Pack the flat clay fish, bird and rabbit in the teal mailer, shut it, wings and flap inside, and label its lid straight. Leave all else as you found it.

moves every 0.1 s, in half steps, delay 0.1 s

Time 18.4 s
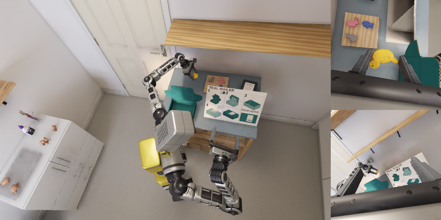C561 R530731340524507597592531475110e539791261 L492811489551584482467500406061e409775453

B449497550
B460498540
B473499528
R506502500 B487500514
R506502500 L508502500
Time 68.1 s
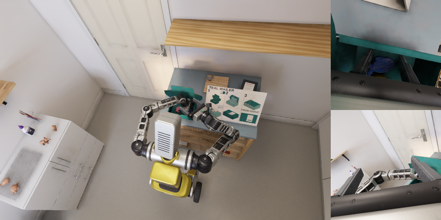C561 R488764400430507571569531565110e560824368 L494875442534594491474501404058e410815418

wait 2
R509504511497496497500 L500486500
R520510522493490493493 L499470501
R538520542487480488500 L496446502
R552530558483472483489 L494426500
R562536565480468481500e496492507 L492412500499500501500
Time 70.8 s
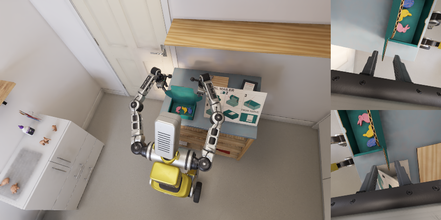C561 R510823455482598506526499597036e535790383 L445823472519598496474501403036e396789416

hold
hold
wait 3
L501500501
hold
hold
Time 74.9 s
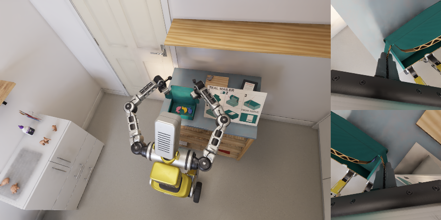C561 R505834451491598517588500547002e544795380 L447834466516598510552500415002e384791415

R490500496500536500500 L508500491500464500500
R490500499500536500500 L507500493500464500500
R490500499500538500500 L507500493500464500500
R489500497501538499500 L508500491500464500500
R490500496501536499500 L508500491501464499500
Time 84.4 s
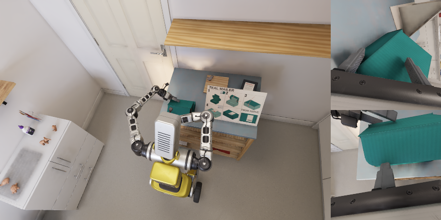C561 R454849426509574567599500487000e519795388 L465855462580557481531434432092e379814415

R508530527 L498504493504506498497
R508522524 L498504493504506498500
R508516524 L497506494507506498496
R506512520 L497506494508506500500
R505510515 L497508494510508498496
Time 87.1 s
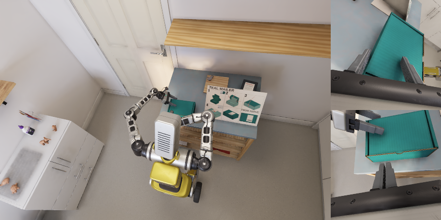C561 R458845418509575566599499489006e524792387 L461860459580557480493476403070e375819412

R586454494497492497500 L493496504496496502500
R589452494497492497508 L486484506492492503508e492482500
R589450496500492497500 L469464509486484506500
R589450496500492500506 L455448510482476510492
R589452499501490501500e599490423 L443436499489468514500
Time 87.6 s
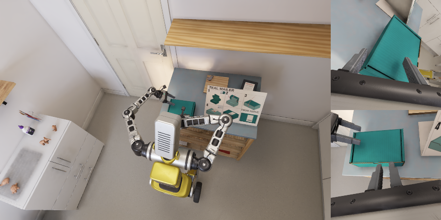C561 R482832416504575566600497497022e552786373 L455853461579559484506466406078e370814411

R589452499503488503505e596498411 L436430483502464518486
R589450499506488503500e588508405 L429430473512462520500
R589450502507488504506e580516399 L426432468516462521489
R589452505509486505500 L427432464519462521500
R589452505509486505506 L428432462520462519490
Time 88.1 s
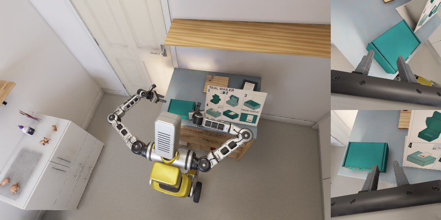C561 R507818417493571570600501509033e575789347 L436834454567572518545480413053e347800394

R591452504509484505500 L433436461522462518500
R589452502511484505506 L438440460517464517497
R589452502513484504500 L454454467513472512500
R589452502513484504506 L471472478507480507500
R589452502514484502500 L487490490
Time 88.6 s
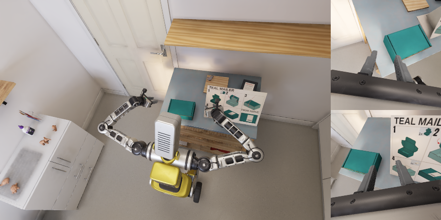C561 R531805417478563575597504524051e583797322 L421820445549574547570499428040e337799380

R589452502513484501505 L496498499500498503500
R586454499514484500500
R581458497513484498500 L501500501
R559468496510488498500
R538480498507492498500
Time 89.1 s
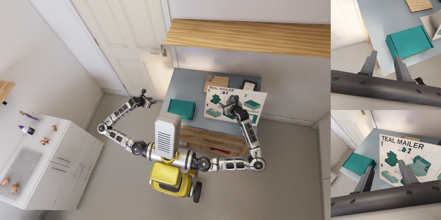C561 R553793417467554578592501538056e584800313 L421819444547574547570500429040e337798380

R517490500
R506498500500500500503
hold
hold
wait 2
B497500496
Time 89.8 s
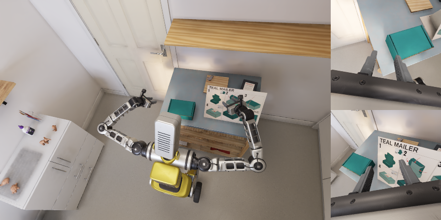C561 R556792417466553578592501539059e584801313 L421820445547574547570500429040e337798380

B489500487
B477501473
L501498496 B464501458
R500498494 B454502446
R503498494 B446503438
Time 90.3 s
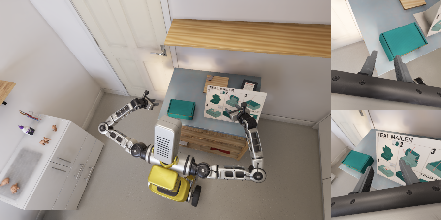C561 R561792395474553581595501530059e578801283 L430820436552575542563500422040e341798380

L500498500 B441504432
B438504428
B438504427
L500500500 B441504430
B447504437
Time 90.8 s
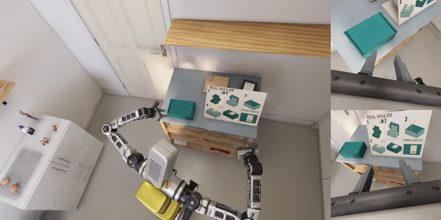C561 R565792333496553585600501504059e551801220 L450819407561574527540500408040e349798377

R499500501499500499500 B454503446
R499502504 B463501456
L499502501 B474500469
R502502504 B487500484
R502502507 L499502504 B498501493
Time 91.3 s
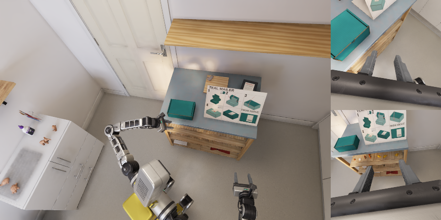C561 R559792294511553584599500487059e530801190 L457819386565574517524500403040e353798374

B508500491
B516500482
B523499471
R501500499 L503502500 B530499461
R501500499 B536498453
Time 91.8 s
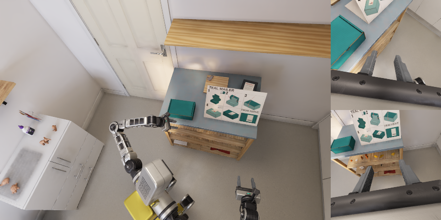C561 R566792290517553583598500480059e531800188 L471819389566574512517500402040e369799386

B542498445
R501502499 L503500500 B548497438
B553497432
B556496428
L501500499 B559496424
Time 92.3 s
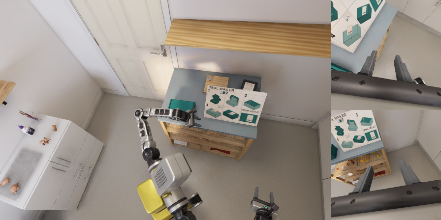C561 R589792271535553577591500458059e531801180 L520820390567574496494500400040e422798411

B561495422
R501500499 B562495421
B561495421
B560496422
B558496425
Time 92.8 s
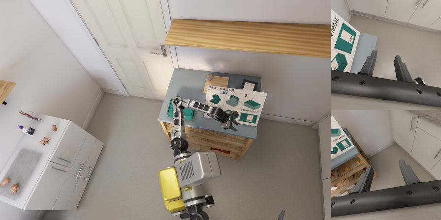C561 R612792240557553563574500433059e529801170 L581820373562575477465500406040e494798423

B555496430
B550497435
B545498441
B540498448
L499500501 B534498457
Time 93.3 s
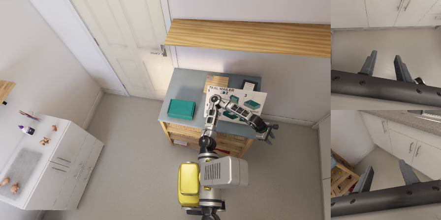C561 R623792209571553547555500417059e525801162 L626820347555575462443500418040e552798416

R501500501 B527499466
B519500475
L497498503 B511500485
R499500501 L497498503
B501500503
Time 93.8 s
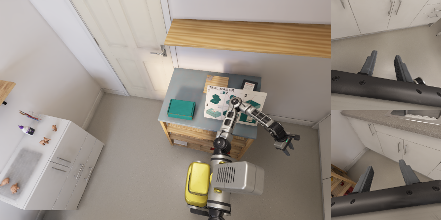C561 R625792197575553540547500412059e524800160 L642820333551575457435500424040e571798411

B501500509
R501500501 B503500515
B504500521
R501500501 L500500503 B505501527
B505501533
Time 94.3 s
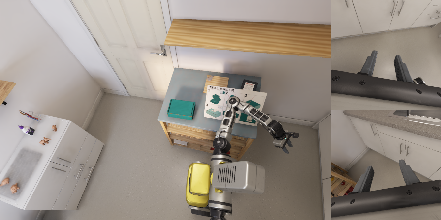C561 R631792203573553544551500414059e534800161 L640820340553574459439500421040e564799414

R501500501 B506500538
B507500544
B508500549
B508500554
R500500503 B508501558
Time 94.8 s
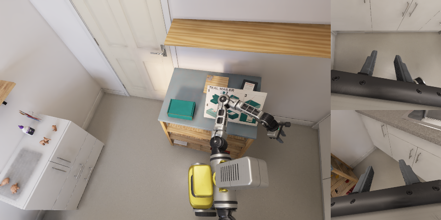C561 R648792222564553555565500424059e561800165 L635820359559574469453500412040e545799420

B509501562
L499500501 B510501566
B511500570
B511500574
B512501577
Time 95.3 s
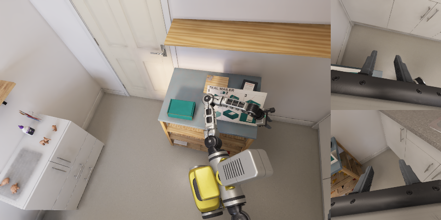C561 R666792257549553569582500442059e597800180 L619819386565574484476500403040e517799423

B512501579
B512501580
B512501582
R500498500 B513501583
L499502501 B513501584
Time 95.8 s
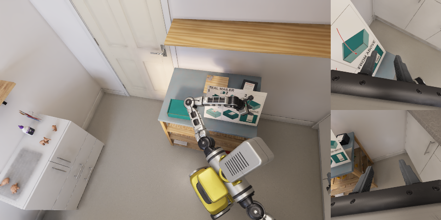C561 R677792303525553581595500470059e634800210 L592819412567574505507500400040e483799416

B513501585
B513501585
B513501584
B512501582
B512501581
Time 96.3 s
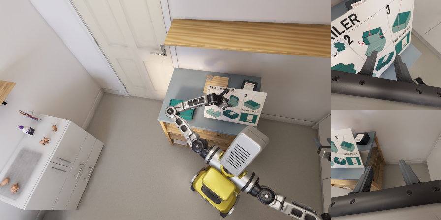C561 R672792353498553585600500502059e661800251 L557820429562574526538500408040e452799398

B512501580
B512501577
B511501574
B511501571
B510500568
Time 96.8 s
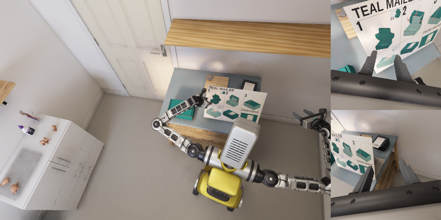C561 R653792395474553580595500531059e673800294 L521820434551574543564500423040e431799375

L501500501 B510500564
B509500560
B508501556
B507501551
R501500499 B507500546
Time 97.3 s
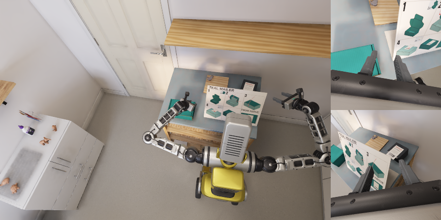C561 R630792423456553572585500552059e673800328 L493820431540574553580500440040e419799353

B506500540
L503500500 B506500535
B505500529
B504500524
R501500499 B502500518
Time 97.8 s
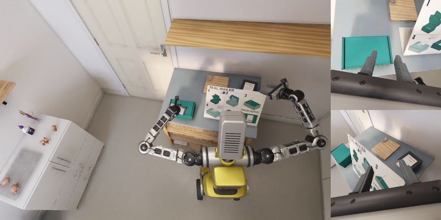C561 R614792437446553565577500563059e670800347 L478820426533574558587500451040e415799340

R503500497 L501500501 B501500512
hold
hold
R505506513501498501500
R512512528502496504500
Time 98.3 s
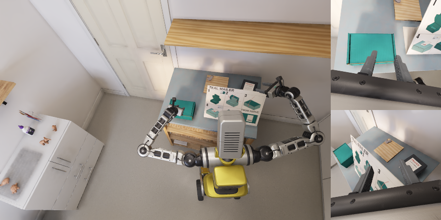C561 R611792440444553564575500566059e670801350 L475820425531574559589500454040e415799338

R525524552504492507500
R537534568510490507500 L499500501500502500497
R546542574518488504500 L496506510500506500500
R551546571525486499500 L491516521501512499495
R557546559532486495500 L485528539501524499500
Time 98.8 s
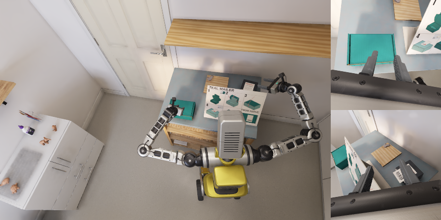C561 R620801456436544563569496572059e668804356 L474821426533574558587500451032e415799338

R555546547539486491500 L480536553501534499495
R549546536543486483500 L477542559503538497500
R542548526545486479500 L475544561503540497494
R532550516546486478500 L473544563503542497500
R523558511545484476500 L473544563503542497495
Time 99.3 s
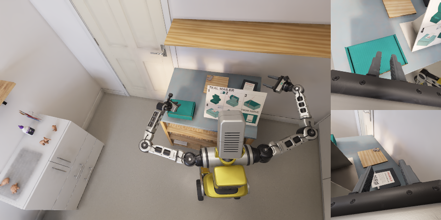C561 R634814466432528567556460573059e667811358 L468831441552573545566499425021e418801350

R510568504543482475500 L472544561503540500500
R496580499542480476500 L473540557503536500500
R481592493536480482500e489540509 L480530542503528500500
R469596489529480487500e486540512 L486518526503516500500
R461594485522482491500 L493506513503506500500
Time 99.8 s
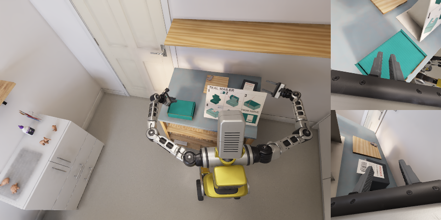C561 R633835466424517563533426559059e664822361 L462841455565571527539499408016e428805369

R463586484514486494500 L497502503501502501497
R471564487508490497500 L500500500500500500500
R480540492504492498500 L500500500
R490518496501496499500
R496506499
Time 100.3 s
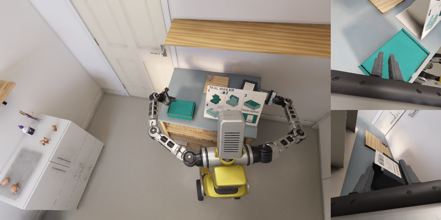C561 R625853463418513556524419554059e661830363 L461842456566571526537500407013e429805370

hold
R500500500500500500500
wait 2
R494502503
R486502509
R474504516
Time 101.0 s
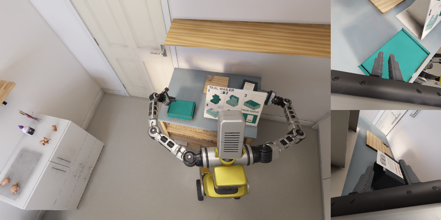C561 R624853464418513556524419554059e660830363 L461842456566571526537500407013e429805370

R465504522
R460506525
R461506524
R471504516
R482502510
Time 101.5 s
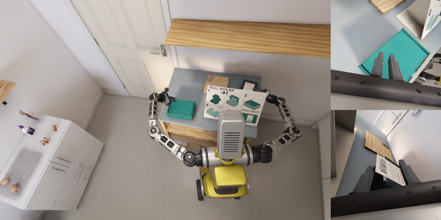C561 R614854469418513556524419554059e656832368 L461842456566571526537500407013e429805370

hold
R497500503
R500500500500498500460
R500500500500498500460
R500500500500500500460
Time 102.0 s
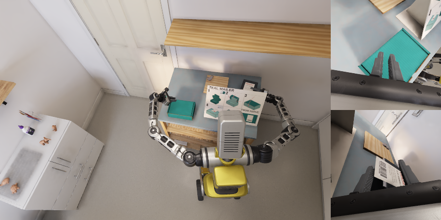C561 R613855470417513555523419554027e656833369 L461842456566571526537500407013e429805370

hold
hold
hold
hold
hold
